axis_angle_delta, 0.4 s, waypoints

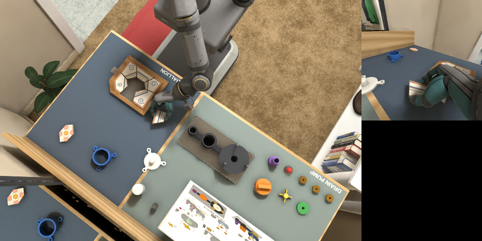R 503 174 40, 61 19 -77, 27 -96 -2, 21, tips 13 16 105, 13 61 105, 6 37 54. Base. Camera 644 366 1075, -16 -12 -98, -58 82 0

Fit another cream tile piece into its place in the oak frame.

position: -0.3 -5.5 0.6; rotation: 0.21 0.48 0.85 18.1; gripper: 0.6; thumb: 0.1 1.3 -0.3; index: 0.1 -1.2 -0.3; middle: 0.0 0.0 -0.1
base: 0.0 0.0 0.0
